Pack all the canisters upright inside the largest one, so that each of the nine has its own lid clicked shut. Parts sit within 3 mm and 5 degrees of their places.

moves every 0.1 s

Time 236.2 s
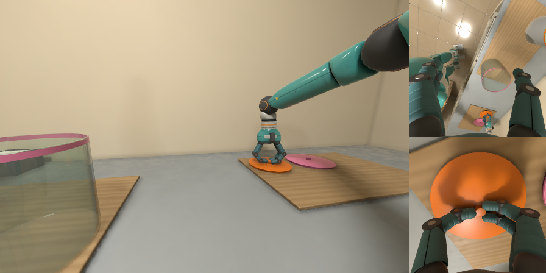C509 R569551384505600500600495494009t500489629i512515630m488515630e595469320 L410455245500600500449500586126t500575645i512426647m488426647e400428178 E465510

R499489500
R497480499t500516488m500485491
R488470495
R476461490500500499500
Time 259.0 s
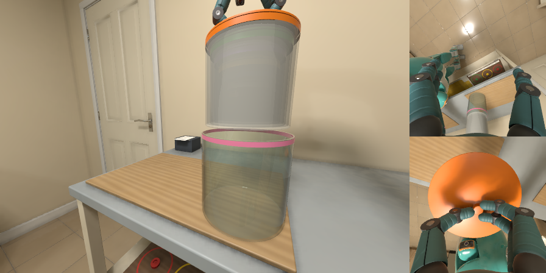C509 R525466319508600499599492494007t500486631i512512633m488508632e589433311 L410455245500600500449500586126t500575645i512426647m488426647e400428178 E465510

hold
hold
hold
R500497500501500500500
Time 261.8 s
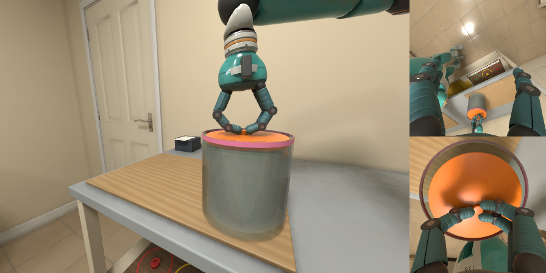C509 R525510319508600500599492494007t500486631i512512633m488508632e594446315 L410455245500600500449500586126t500575645i512426647m488426647e400428178 E465510

R500497500
R499498501
R499499502
R499500501
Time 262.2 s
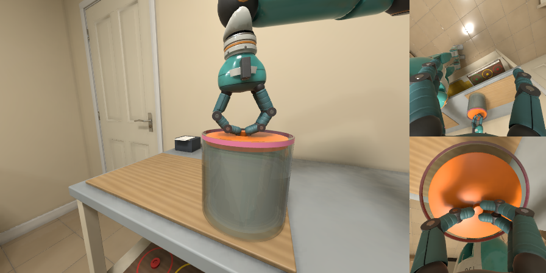C509 R525511320508600500599492494007t500486631i512512633m488508632e594446315 L410455245500600500449500586126t500575645i512426647m488426647e400428178 E465510

R500501500
R500501499
hold
R500499499
R500499499
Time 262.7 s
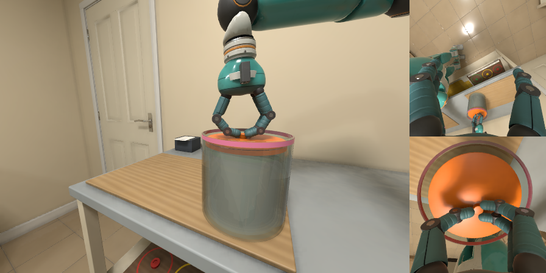C509 R525512320508600500599492494007t500486631i512512633m488508632e594447315 L410455245500600500449500586126t500575645i512426647m488426647e400428178 E465510

hold
hold
R500496500
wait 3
R500500500t500516490i500482486m500489493
Rt500506496i500492495m500495497
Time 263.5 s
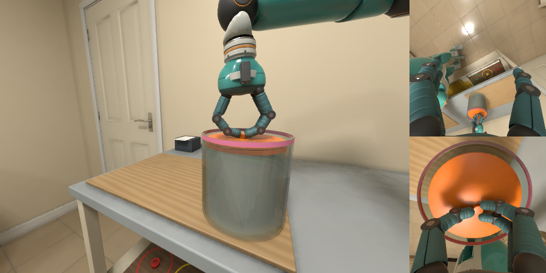C509 R525512320508600500599492494007t500486631i512512633m488508632e594447315 L410455245500600500449500586126t500575645i512426647m488426647e400428178 E465510

Rt500499500i500501500m500501500
Rt500498500i500502500m500502500
Rt500497500i500504500m500504500
Rt500496500i500505500m500505500
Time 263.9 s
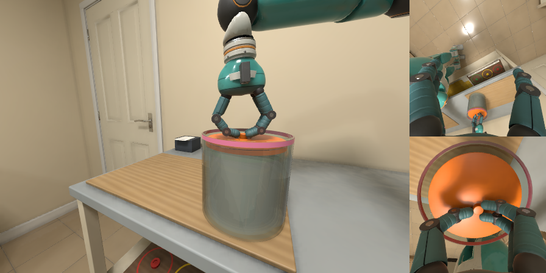C509 R525512320508600500599492494011t500484631i512514633m488510632e594447316 L410455245500600500449500586126t500575645i512426647m488426647e400428178 E465510

Rt500494499i500506499m500510499
Rt500498499i500504498m500508499
Ri500501498m500504499
Rt500501499
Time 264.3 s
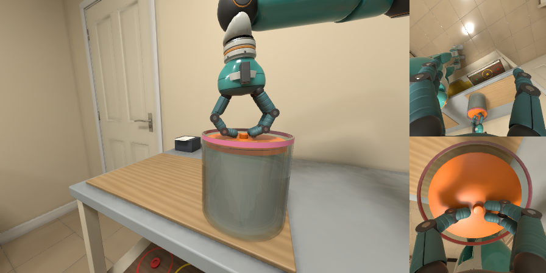C509 R525512320508600500599492494021t500481630i512518631m488518631e594447316 L410455245500600500449500586126t500575645i512426647m488426647e400428178 E465510

Rt500501499i500499499
R500499499
R500497499
R500490499
R500481500
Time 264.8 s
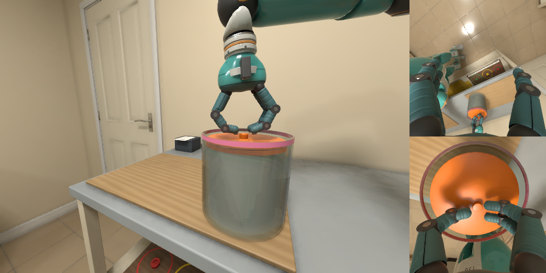C509 R525509320508600500599492494020t500481629i512518631m488518631e594447315 L410455245500600500449500586126t500575645i512426647m488426647e400428178 E465510

R500474500
R500471500
R500476501
R500484500
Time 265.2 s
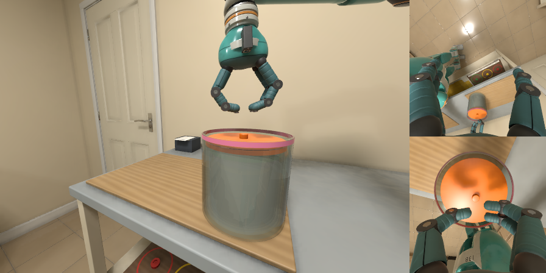C509 R525499320508600500599492494020t500481629i512518631m488518631e594444314 L410455245500600500449500586126t500575645i512426647m488426647e400428178 E465510

R499491500
hold
R500500500
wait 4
R500500501
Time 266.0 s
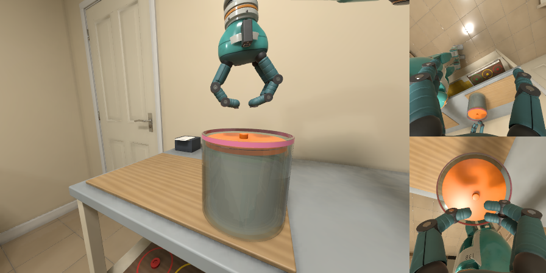C509 R525497320508600500599492494020t500481629i512518631m488518631e594443314 L410455245500600500449500586126t500575645i512426647m488426647e400428178 E465510

hold
hold
hold
R506502506t500498500i500502500m500502499
R515503513
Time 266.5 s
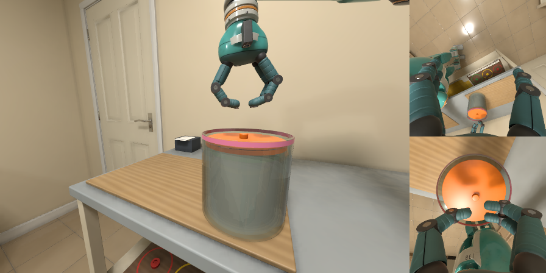C509 R525497321508600500599492494020t500481629i512518631m488518631e595443314 L410455245500600500449500586126t500575645i512426647m488426647e400428178 E465510

R526505522
R536506530m500501500
R545508534
R551509536500500501500
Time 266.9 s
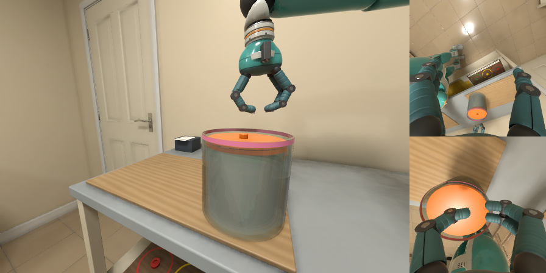C509 R540500333508600500599492494024t500479629i512520631m488520630e605447309 L410455245500600500449500586126t500575645i512426647m488426647e400428178 E465510

R555509534
R557508532
R557508529
R559509526
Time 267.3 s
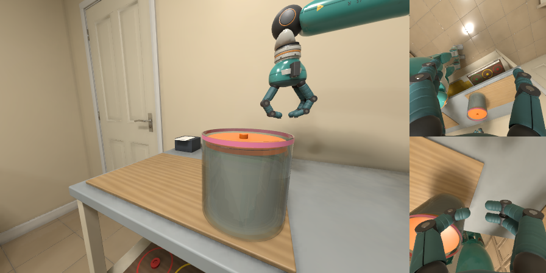C509 R564504347507600500600493494024t500479629i512520631m488520630e618450301 L410455245500600500449500586126t500575645i512426647m488426647e400428178 E465510

R560509522500500500500
R562509519
R563510515
R563510511500499501500
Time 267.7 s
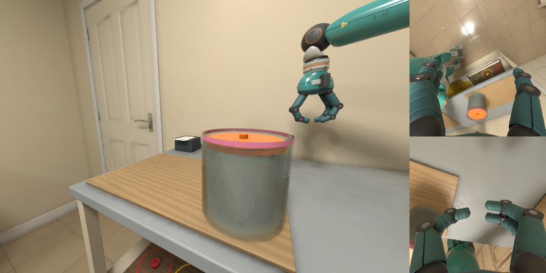C509 R591508356507600500600493494024t500479629i512520631m488520630e625450292 L410455245500600500449500586126t500575645i512426647m488426647e400428178 E465510

R563511507e514504482
R563511504501500500500
R564512501
R564514497500500500500
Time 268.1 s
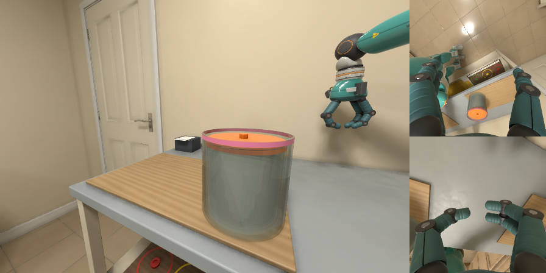C509 R619513358506600500600494494024t500479629i512520631m488520630e630452285 L410455245500600500449500586126t500575645i512426647m488426647e400428178 E465510

R562515493
R562516489
R560517486500500500500
R556517484e505505493
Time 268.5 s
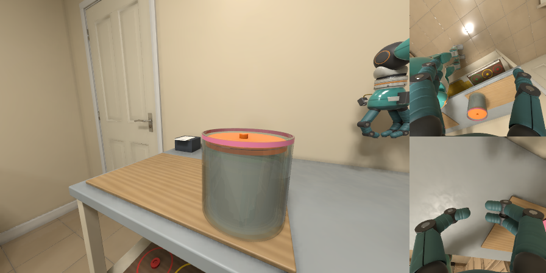C509 R645520354505600499600495494024t500479629i512520631m488520630e633452281 L410455245500600500449500586126t500575645i512426647m488426647e400428178 E465510

R549516485
R538514488
R527510491
R517507494
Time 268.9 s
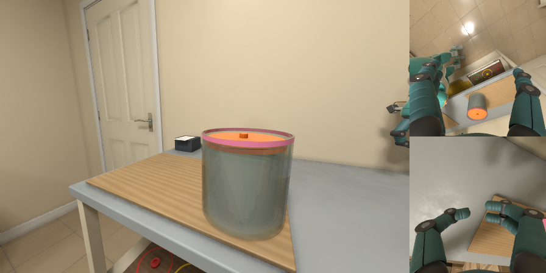C509 R663526349505600500600495494024t500479629i512520631m488520630e633453280 L410455245500600500449500586126t500575645i512426647m488426647e400428178 E465510

R508503498
hold
R499500500
hold
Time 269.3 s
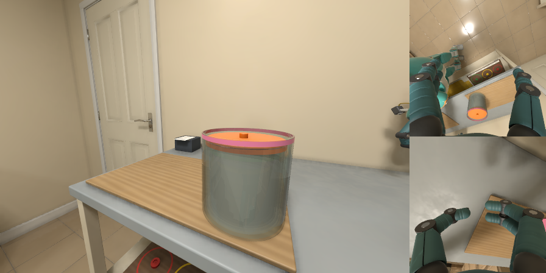C509 R665527348506600500600494494024t500479629i512520631m488520630e633453281 L410455245500600500449500586126t500575645i512426647m488426647e400428178 E465510

R500500500
B499499499
B494496493
B483489482
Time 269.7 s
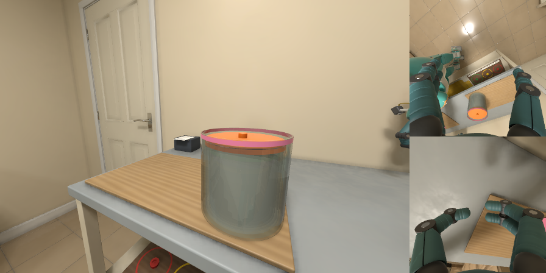C509 R665527348506600500600494494024t500479629i512520631m488520630e635453280 L410455245500600500449500586126t500575645i512426647m488426647e401428178 E465510

B471481470
B462475460
B456472454
B454471451
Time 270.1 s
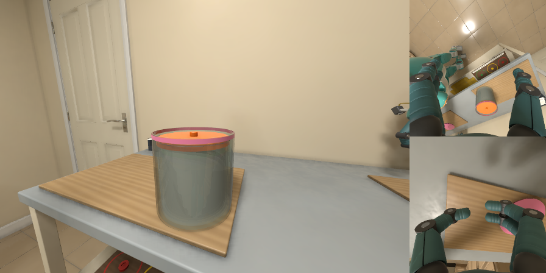C509 R665527348506600500600494494024t500479629i512520631m488520630e633453280 L410454245500600500450500586126t500575645i512426647m488426647e400428178 E465510

B457472454
B464476461
B473482471
B484490484
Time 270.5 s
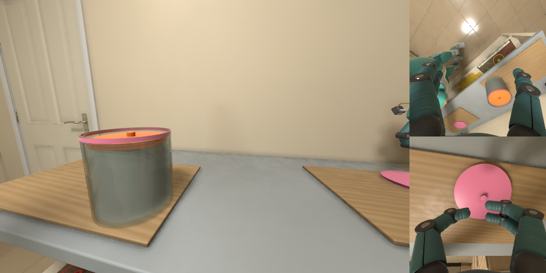C509 R664528348505600500600495494024t500479629i512520631m488520630e632453281 L410454245499600500449500586126t500575645i512426647m488426647e399428178 E465510

hold
hold
hold
hold
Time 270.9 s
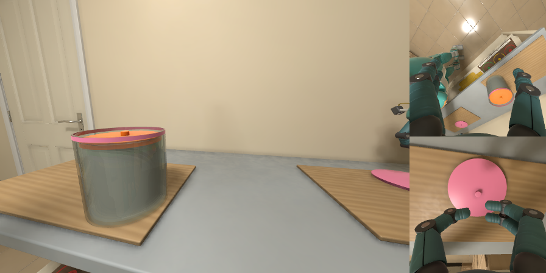C509 R665527348506600500600494494024t500479629i512520631m488520630e634453281 L409455245500600500449500586126t500575645i512426647m488426647e400428178 E465510

hold
hold
hold
hold
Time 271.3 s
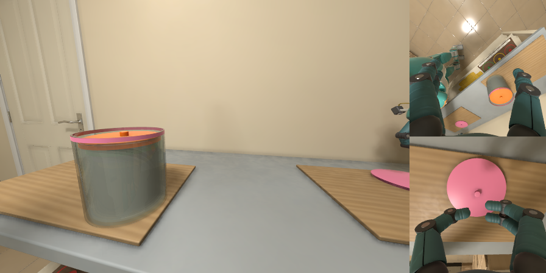C509 R665527348506600500600494494024t500479629i512520631m488520630e633453281 L410455245500600500449500586126t500575645i512426647m488426647e400428178 E465510

hold
hold
R501507499
R501515499
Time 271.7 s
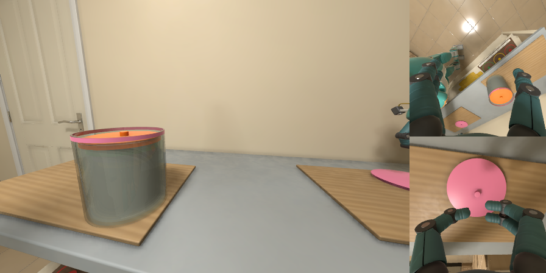C509 R665527348506600500600494494024t500479629i512520631m488520630e633453281 L410455245500600500449500586126t500575645i512426647m488426647e400428178 E465510

R501524500
R501531499
R502533499
R501530499
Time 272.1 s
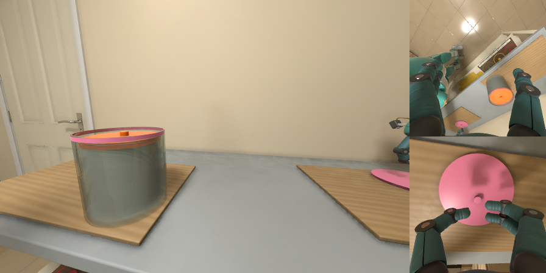C509 R665540347506600499600494494024t500479629i512520631m488520630e631455286 L410455245500600500449500586126t500575645i512426647m488426647e400428178 E465510

R501521500
R501513500
R501507499
R500503499
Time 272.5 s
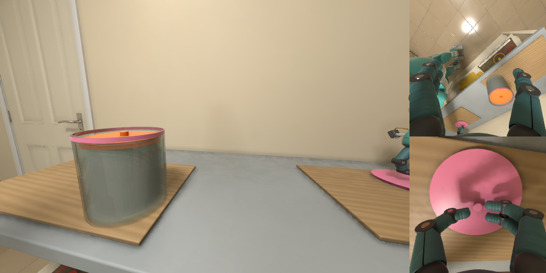C509 R665547347506600499600494494024t500479629i512520631m488520630e629456289 L410455245500600500449500586126t500575645i512426647m488426647e400428178 E465510

R499501500
Re498498502
hold
hold
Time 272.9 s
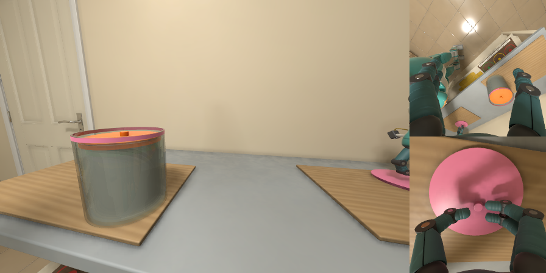C509 R665548347506600499600494494024t500479629i512520631m488520630e629455290 L410455245500600500449500586126t500575645i512426647m488426647e400428178 E465510

hold
hold
hold
R501502499500500501500
R502504499
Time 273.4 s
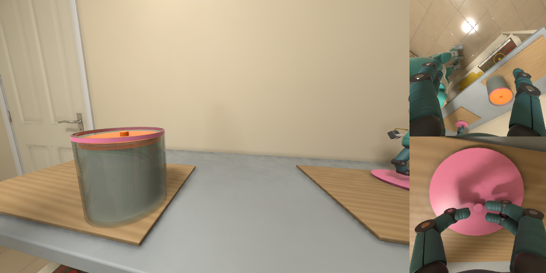C509 R665548347505600500600494494024t500479629i512520631m488520630e629456290 L410455245500600500449500586126t500575645i512426647m488426647e400428178 E465510

R501505500
R500505500
R500505499
R500506499
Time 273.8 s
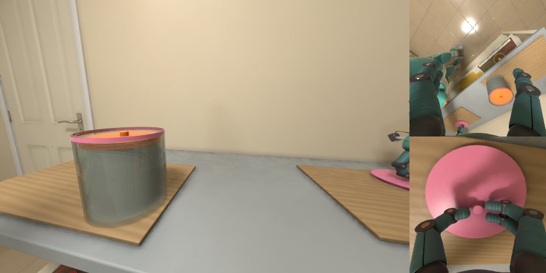C509 R666550347505600500600495494024t500479629i512520631m488520630e628456292 L410455245500600500449500586126t500575645i512426647m488426647e400428178 E465510

R500506500
R500504501
R500502500
hold
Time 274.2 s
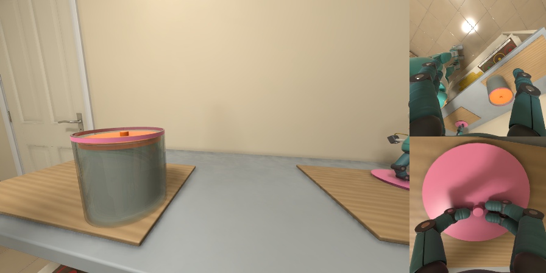C509 R666552347505600500600495494023t500479629i512520631m488520630e627457293 L410455245500600500449500586126t500575645i512426647m488426647e400428178 E465510

hold
Rt500502501i500497500m500498500
Rt500505501i500495500m500495501
Rm500495500
Rt500504500i500495500m500495500
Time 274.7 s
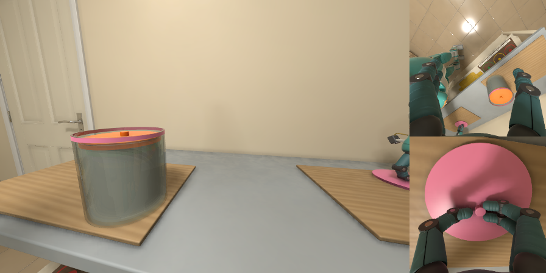C509 R666552347505600500600495494015t500484630i512516631m488516631e627457293 L410455245500600500449500586126t500575645i512426647m488426647e400428178 E465510

Rt500503500i500499500m500495500
Rm500495500
Rt500503500m500495500
Rt500503500m500500499
Rt500500499i500498499m500498499
Rt500507495i500492496m500492495
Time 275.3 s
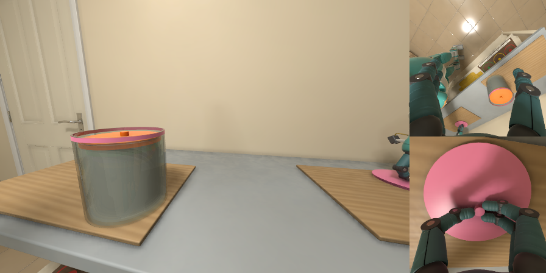C509 R666552347505600500600495494010t500486629i512515631m488513631e627457293 L410455245500600500449500586126t500575645i512426647m488426647e400428178 E465510

Rt500513491i500487493m500486492
hold
Rt500512493i500489495m500488494
R500498500
R500495500
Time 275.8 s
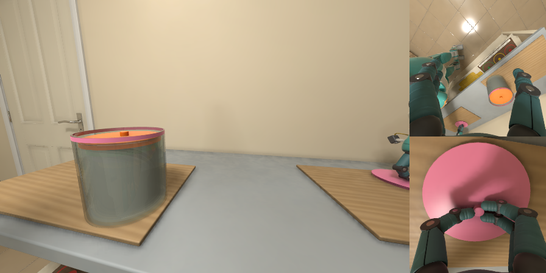C509 R666551347505600500600495494008t500487629i512513631m488511631e627457293 L410455245500600500449500586126t500575645i512426647m488426647e400428178 E465510

R497488500
R492481500
R478477501
R461478502t500513491i500488493m500487492
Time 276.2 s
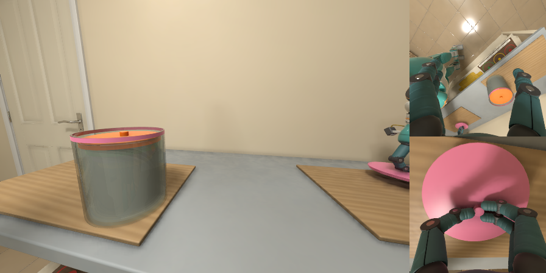C509 R659543347505600500600495494008t500487629i512513631m488511631e631454286 L410455245500600500449500586126t500575645i512426647m488426647e400428178 E465510

R449479503t500515490i500486492m500486491
R442479503t500517489i500485491m500484490
R439479503
R439480503
